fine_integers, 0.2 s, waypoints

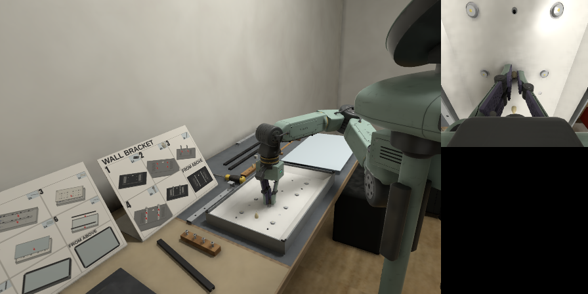R 524 194 34, 1 1 -100, -86 -51 -1, 10. Base. Camera -188 630 548, 88 -33 -34, -38 -92 -9
52404,19438,3425,-27182,15551,-90,1005,0,0,0

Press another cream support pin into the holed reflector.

52463,19524,3425,-27183,15542,-63,27,-1,1,1
